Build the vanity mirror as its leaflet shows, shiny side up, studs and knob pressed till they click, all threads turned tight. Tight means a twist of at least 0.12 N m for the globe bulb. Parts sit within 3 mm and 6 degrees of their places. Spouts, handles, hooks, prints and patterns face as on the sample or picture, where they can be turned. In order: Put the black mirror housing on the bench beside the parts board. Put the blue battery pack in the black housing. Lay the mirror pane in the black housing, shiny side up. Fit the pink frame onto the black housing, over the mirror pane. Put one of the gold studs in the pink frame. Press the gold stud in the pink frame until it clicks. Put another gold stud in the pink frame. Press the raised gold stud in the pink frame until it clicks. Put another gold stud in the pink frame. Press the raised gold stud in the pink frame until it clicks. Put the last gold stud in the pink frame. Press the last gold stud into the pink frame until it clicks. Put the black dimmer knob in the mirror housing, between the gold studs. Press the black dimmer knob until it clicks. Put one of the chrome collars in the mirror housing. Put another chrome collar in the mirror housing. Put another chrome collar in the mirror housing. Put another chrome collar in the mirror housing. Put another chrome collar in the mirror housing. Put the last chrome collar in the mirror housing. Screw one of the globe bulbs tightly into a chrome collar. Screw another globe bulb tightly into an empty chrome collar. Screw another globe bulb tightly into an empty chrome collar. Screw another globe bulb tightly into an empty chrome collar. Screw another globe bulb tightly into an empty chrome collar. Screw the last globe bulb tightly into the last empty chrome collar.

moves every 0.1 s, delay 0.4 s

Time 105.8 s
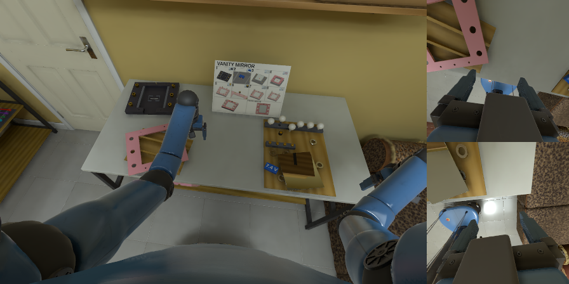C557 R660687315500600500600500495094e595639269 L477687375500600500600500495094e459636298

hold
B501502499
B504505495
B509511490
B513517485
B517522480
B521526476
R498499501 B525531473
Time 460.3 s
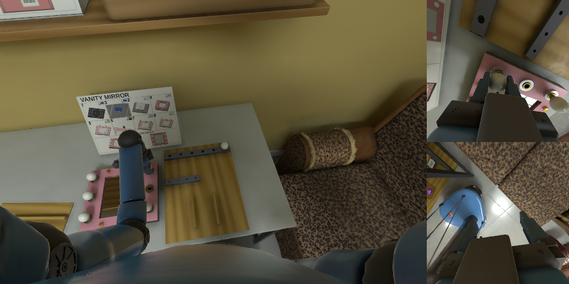C557 R628695225500600500590500456094e552653242 L427704344500600500522500402036e443651266

L500502502500551500511
L500502502500542500500
L500502502500531500500
L500502501500518500500
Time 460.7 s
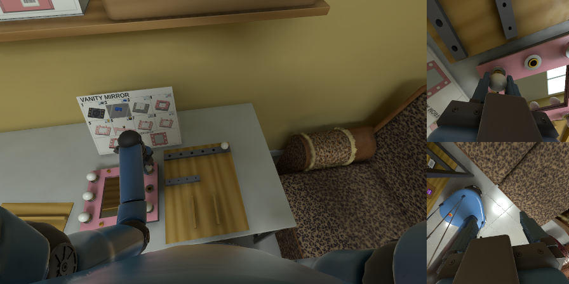C557 R628695225500600500590500456094e552653242 L427704344500600500446500416036e443651266

hold
hold
hold
hold
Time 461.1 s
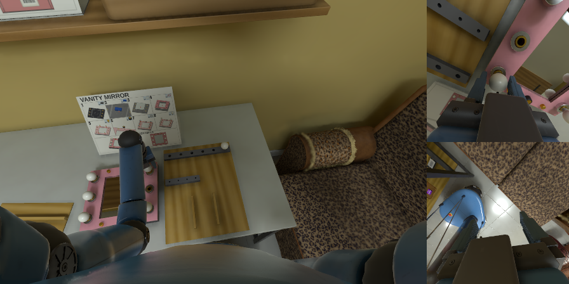C557 R628695225500600500590500456094e552653241 L427705344500600500409500458047e443651265

hold
hold
L500500500500488500500
L500499500500475500500
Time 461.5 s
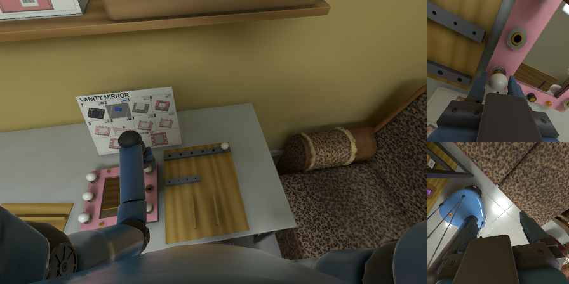C557 R628695225500600500590500456094e552653241 L427705344500600500408500460047e443651265

L500499500500463500500
L500500500500454500500
L500500500500450500500
L500500500500449500500
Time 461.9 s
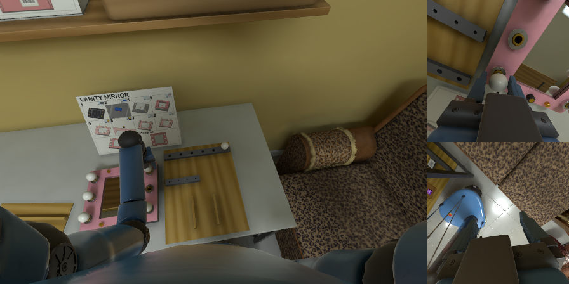C557 R628695225500600500590500456094e552653241 L427705343500600500414500448047e443651265

L500500500500449500500
L500500500500449500500
L500500499499449500500
L500500499499449500500
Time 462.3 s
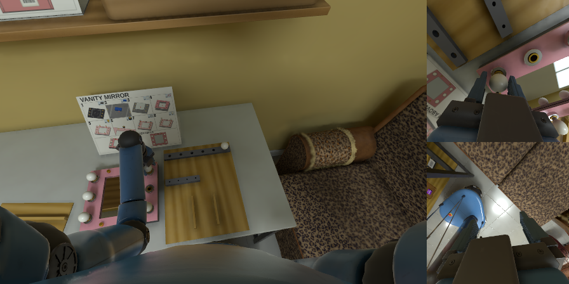C557 R628695225500600500590500456094e552653241 L427705344500600500468500405047e443651265

L500499500500450500500
L500499500500450500500
L500500500500449500500
L500500500500449500500
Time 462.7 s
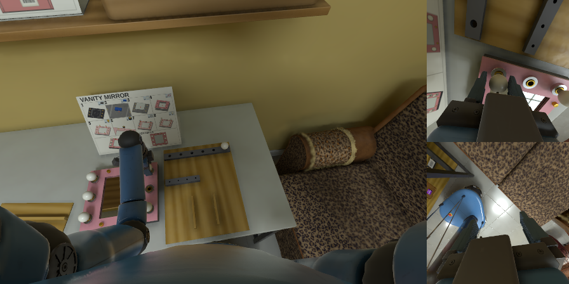C557 R628695225500600500590500456094e552653241 L427705343500600500535500406047e443651265

L500500500500449500500
L500500500500449500500
L500500500500449500500
L500500500500449500500
